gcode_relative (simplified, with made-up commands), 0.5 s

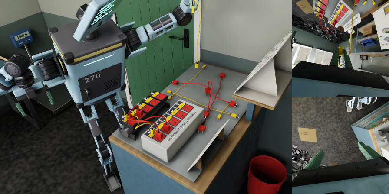R 321 -367 310, 0 0 -100, 0 100 0, 110. L 389 433 542, 53 -56 -63, 73 69 0, 12. Base. Camera 1303 -342 936, -71 36 -60, 52 85 -11

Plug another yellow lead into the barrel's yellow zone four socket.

T2 G91 G1 X78.0 Y-40.0 Z-1.7 A0.0 B-0.2 C-12.7 S0.0
